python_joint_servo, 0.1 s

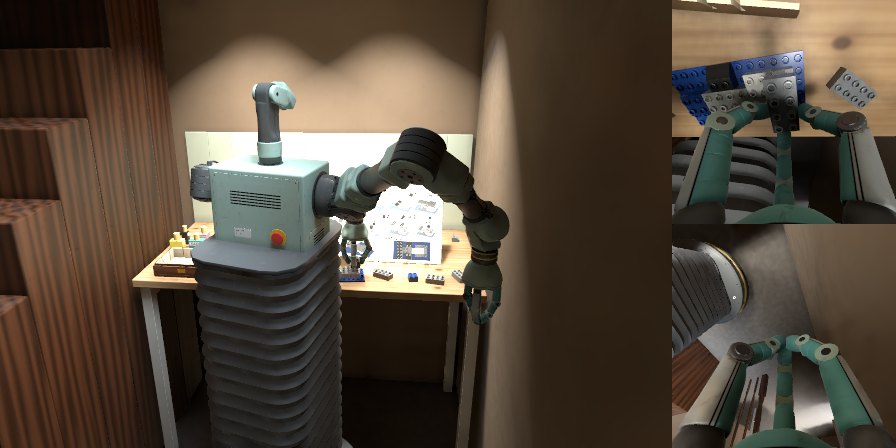R joints 52 147 -100 125 -92 55 -97, -21 -571 168, 0 0 -100, -60 -80 0, 0, tips 0 -5 146, 5 6 147, -8 6 147. L joints 75 -2 -93 92 -138 107 16, 397 -109 66, 0 0 -100, 70 -72 0, 31, tips 0 25 146, 22 -13 147, -17 -10 145. Torso joints 409. Base. Camera -1164 -656 810, 87 34 -34, 36 -93 -1
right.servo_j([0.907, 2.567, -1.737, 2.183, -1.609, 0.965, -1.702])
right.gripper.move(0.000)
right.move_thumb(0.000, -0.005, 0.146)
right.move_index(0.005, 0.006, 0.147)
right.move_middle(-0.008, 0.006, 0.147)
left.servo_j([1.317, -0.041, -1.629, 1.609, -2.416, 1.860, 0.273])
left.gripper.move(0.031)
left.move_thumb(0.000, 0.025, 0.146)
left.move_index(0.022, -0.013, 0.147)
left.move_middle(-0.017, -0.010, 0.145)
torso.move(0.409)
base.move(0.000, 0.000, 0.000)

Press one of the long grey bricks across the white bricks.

right.move_thumb(0.000, -0.002, 0.145)
right.move_index(0.000, 0.003, 0.145)
right.move_middle(-0.003, 0.004, 0.145)
left.servo_j([1.298, -0.042, -1.641, 1.597, -2.427, 1.843, 0.274])
left.gripper.move(0.016)
left.move_thumb(0.000, 0.020, 0.144)
left.move_index(0.017, -0.007, 0.144)
left.move_middle(-0.016, -0.009, 0.144)
